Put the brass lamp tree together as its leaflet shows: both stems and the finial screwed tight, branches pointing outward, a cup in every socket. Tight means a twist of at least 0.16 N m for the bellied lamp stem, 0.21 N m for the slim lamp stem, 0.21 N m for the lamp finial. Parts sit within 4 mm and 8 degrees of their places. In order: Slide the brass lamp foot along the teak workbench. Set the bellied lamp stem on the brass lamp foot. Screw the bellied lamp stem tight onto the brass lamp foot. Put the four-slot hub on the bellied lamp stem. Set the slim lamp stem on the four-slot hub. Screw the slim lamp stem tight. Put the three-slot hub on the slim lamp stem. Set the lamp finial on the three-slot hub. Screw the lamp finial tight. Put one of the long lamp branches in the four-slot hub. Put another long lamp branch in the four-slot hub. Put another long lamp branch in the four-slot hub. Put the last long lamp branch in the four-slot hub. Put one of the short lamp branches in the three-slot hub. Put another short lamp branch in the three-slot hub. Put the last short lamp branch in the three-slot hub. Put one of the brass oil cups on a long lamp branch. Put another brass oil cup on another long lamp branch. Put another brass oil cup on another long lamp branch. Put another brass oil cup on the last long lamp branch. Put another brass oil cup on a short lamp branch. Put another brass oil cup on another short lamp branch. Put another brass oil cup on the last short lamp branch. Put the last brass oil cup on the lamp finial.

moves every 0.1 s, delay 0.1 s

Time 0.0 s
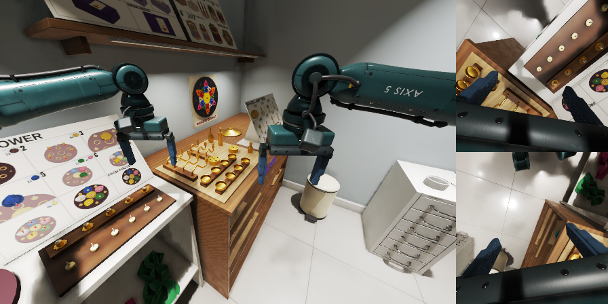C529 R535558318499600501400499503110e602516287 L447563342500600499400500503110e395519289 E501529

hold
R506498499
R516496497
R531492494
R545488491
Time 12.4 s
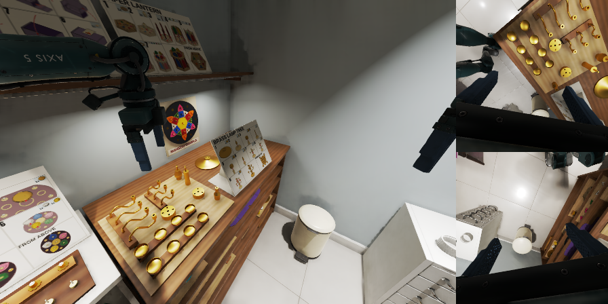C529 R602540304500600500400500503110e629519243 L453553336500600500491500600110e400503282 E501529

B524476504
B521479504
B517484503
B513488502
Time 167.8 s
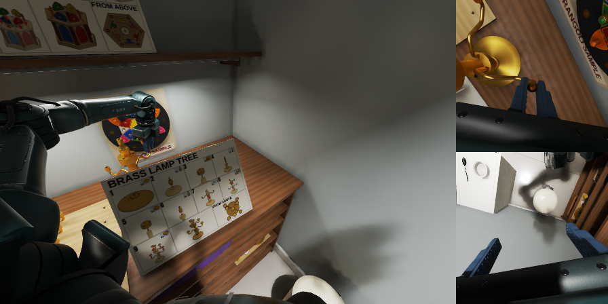C535 R625538257500600500410500543110e625517190 L414597389477597503516501599015e402534316 E525535

L500505500
L500505500
L500505500
L500504500
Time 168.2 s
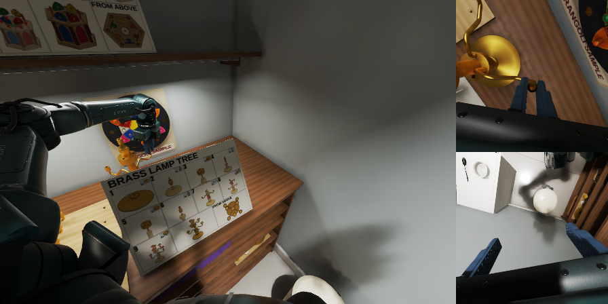C535 R625538257500600500410500543110e625517190 L413599389477597503516501599015e402534316 E525535

L500503500
hold
hold
hold
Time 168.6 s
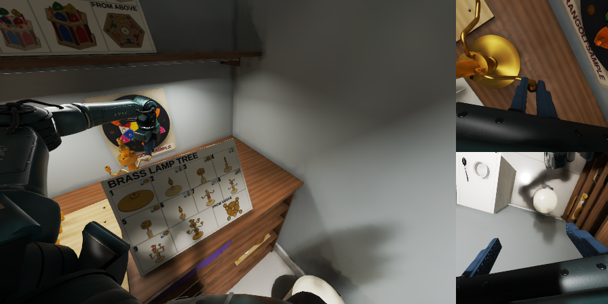C535 R625538257500600500410500543110e625517190 L413601389477597503516501599015e402535317 E525535

L501505500
L501511500
L500510500
L500505500500500499513
hold
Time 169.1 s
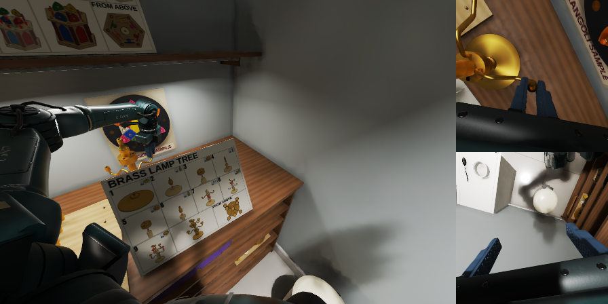C535 R625538257500600500410500543110e625517190 L414604389477597503517501599015e402536317 E525535

L500501500500500500500
hold
hold
hold
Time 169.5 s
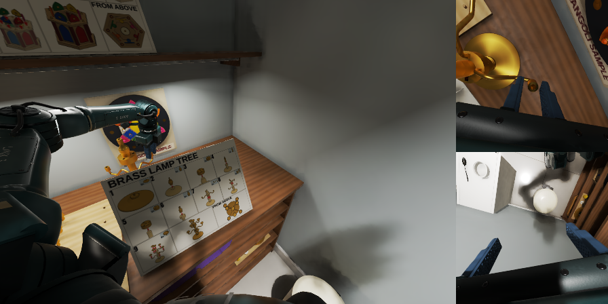C535 R625538257500600500410500543110e625517190 L414604389478597503517501599028e402536317 E525535

L502491499
L504481496499501500500
L511472487499505499500
L518468477498509498500
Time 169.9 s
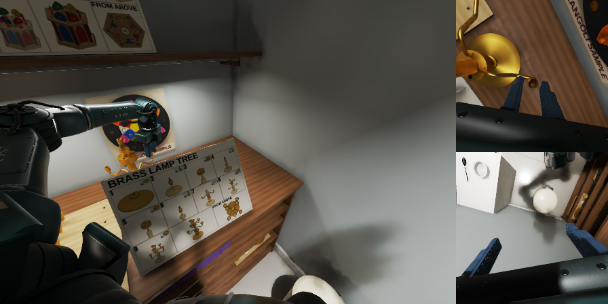C535 R625538257500600500410500543110e625517190 L415599388478597503518501598028e401534315 E525535

L526466466497513498500e483491482
L531466458496516498500
L534466454496518497500
L533467454496518497500
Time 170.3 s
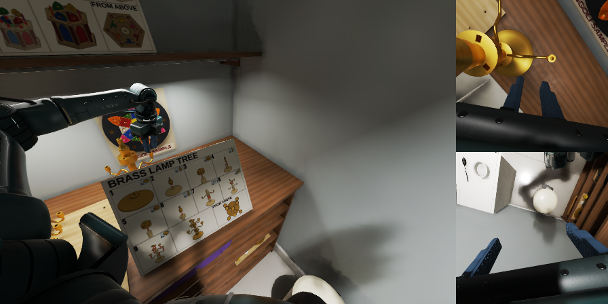C535 R625538257500600500410500543110e625517190 L424587375481598503534503594028e395532310 E525535

L528473462496515497500
L520480472497511498500
L511490485498506499500
hold
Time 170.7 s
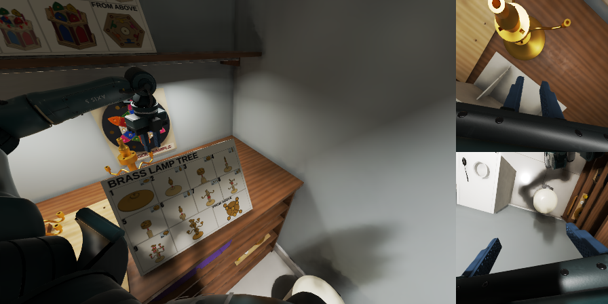C535 R625538257500600500410500543110e625517190 L436575360485599503553505584028e391532306 E525535

hold
L500500500
B500500501
B500500506
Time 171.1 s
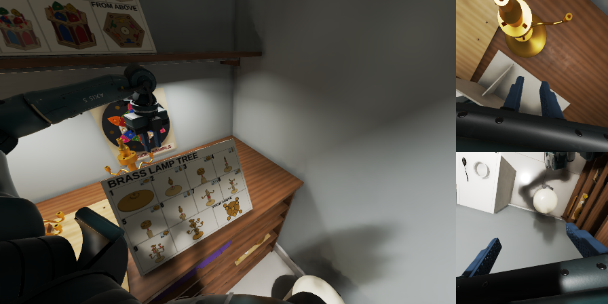C535 R625538257500600500410500543110e625517190 L437574358485599502555506583028e391532305 E525535

B500499515
B501499526
B502498537
B502498546
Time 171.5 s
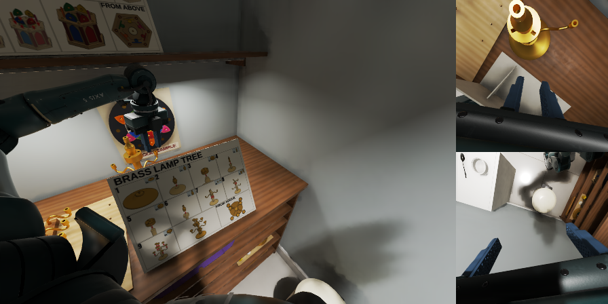C535 R625538257500600500410500543110e625517190 L437574358485599502555506583028e391532306 E525535

B502497556
B502497564
B502496571
B502496575
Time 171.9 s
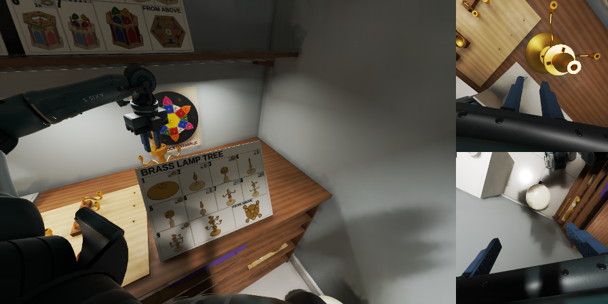C535 R625538257500600500410500543110e626517193 L437574358486599502555506583028e389532303 E525535

B503496580
B503496582
B503496583
B503496583
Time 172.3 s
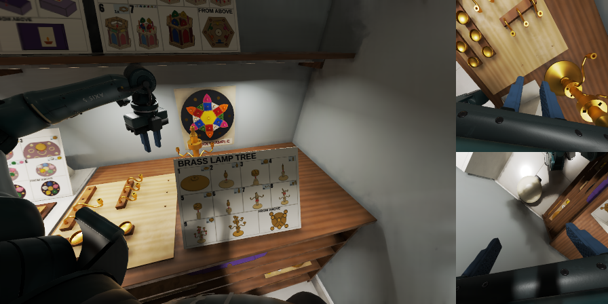C535 R625538257500600500410500543110e625517190 L437574358486599502555506583028e391532305 E525535

B503496581
B503497576
B502497571
B502497564
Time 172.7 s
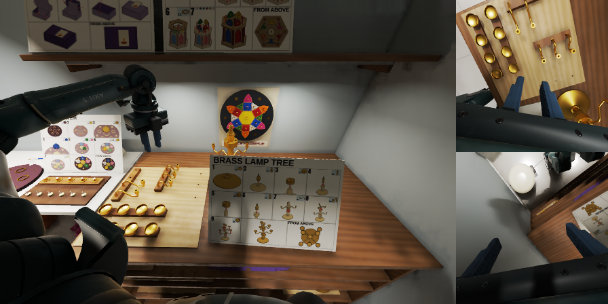C535 R625538257500600500410500543110e625517190 L437574358486599502555506583028e391532305 E525535

B502497556
B502497548
B501498538
B501499528
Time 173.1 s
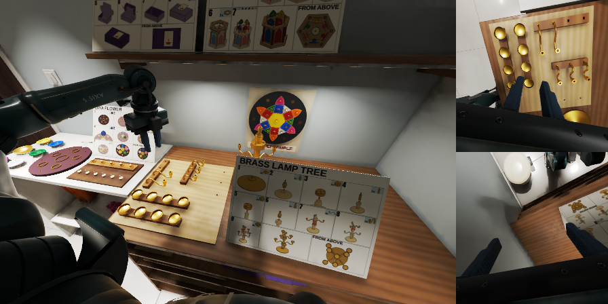C535 R625538257500600500410500543110e625517191 L437574358486599502555506583028e390532304 E525535

B501500516
hold
hold
hold
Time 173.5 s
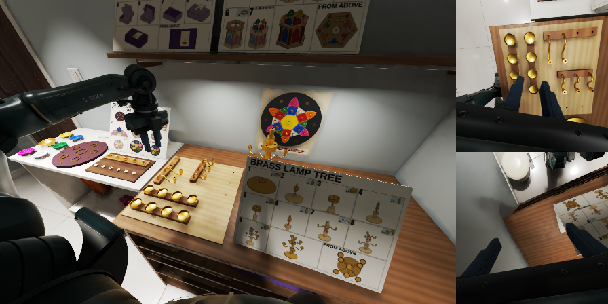C535 R625538257500600500410500543110e625517190 L437574358486599502555506583028e391532305 E525535

hold
hold
L501510504500503499500
L501522508499506499500
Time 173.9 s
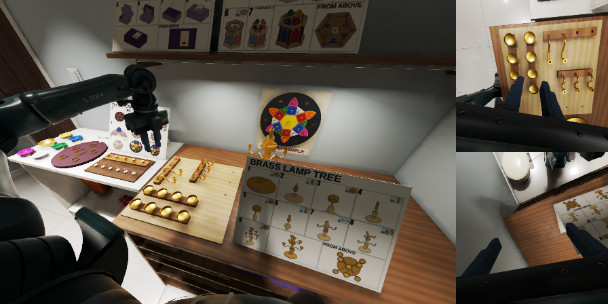C535 R625538257500600500410500543110e625517190 L437574358486599502555506583028e391532305 E525535

L502538513498511498500
L503549517498515497500
L503554519498516497500
L503555520499516497500
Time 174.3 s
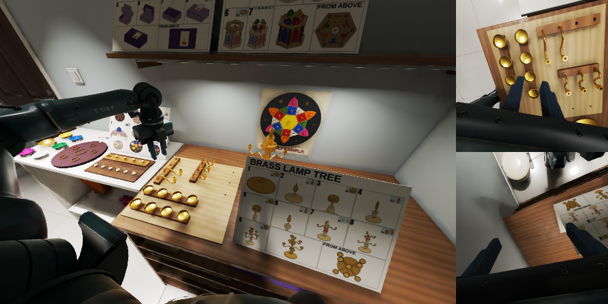C535 R625538257500600500410500543110e625517190 L438592364489599501569506572028e393535309 E525535

L504555520499516497500e513504514
L503554519499516497500
L503543516500513497500
L502530511500509498500
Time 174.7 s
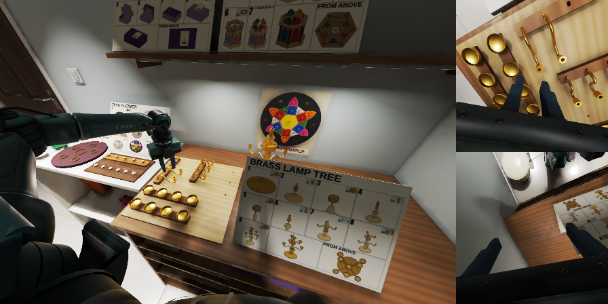C535 R625538257500600500410500543110e625517190 L439611371493600501582505557028e398536313 E525535

L501514506500505499500
L501505502
hold
hold
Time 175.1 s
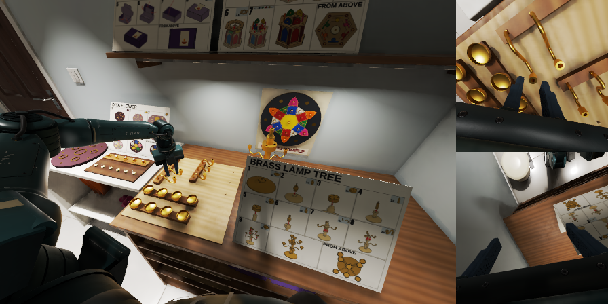C535 R625538257500600500410500543110e625517190 L439620374495600501587504549028e401538316 E525535

L500503500
L500506499
L500511499
L501514499500501500500
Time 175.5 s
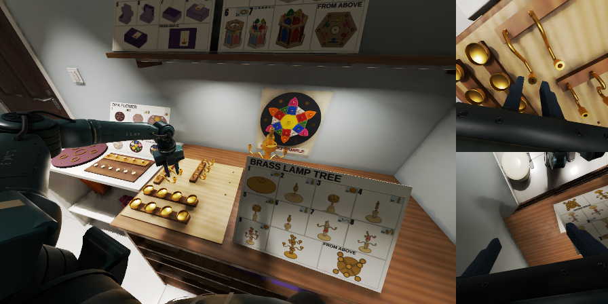C535 R625538257500600500410500543110e625517190 L439621374495600501587504549028e401539317 E525535

L501516500
L500515499
L500512499
L500508500
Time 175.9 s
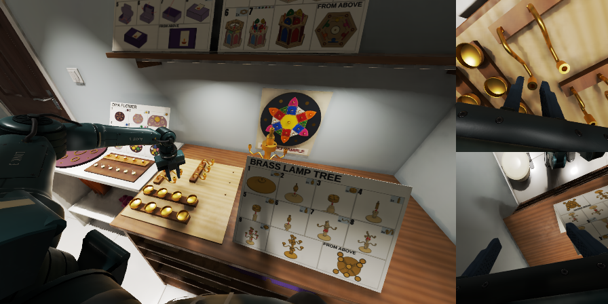C535 R625538257500600500410500543110e625517190 L440627373495600501587504549028e402541317 E525535

L501504500
hold
hold
hold
